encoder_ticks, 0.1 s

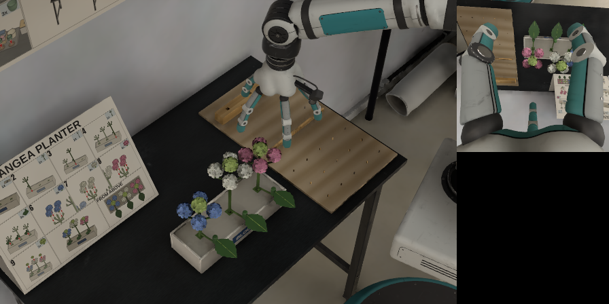R joints -13 3 109 0 68 -11, 500 98 375, 1 0 -100, 92 39 0, 158, tips 0 -90 146, 85 -28 147, 53 73 147, -53 73 147, -86 -28 147. Torso joints 672. Base. Camera 37 1121 1545, 32 -56 -76, -87 -49 0
1905,2084,3283,2044,2822,1928,158,0,-90,146,85,-28,147,53,73,147,-53,73,147,-86,-28,147,672,0,0,2048

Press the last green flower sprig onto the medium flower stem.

1897,2066,3360,2044,2763,1936,158,0,-90,147,85,-28,147,53,73,147,-53,73,147,-85,-28,147,672,0,0,2048
